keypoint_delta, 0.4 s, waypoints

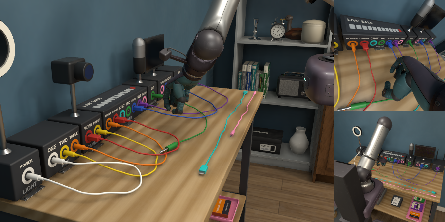R 15 328 949, -15 98 -13, -40 7 91, 15, tips 17 26 107, 17 68 107, 7 44 74, -10 40 66, -21 39 59. Base. Camera 1196, 0 32 95, 100 0 0

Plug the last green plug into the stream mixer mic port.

R529536446521503505489498492t500499500i500500500m500500500r499500499l500500500 B500500500
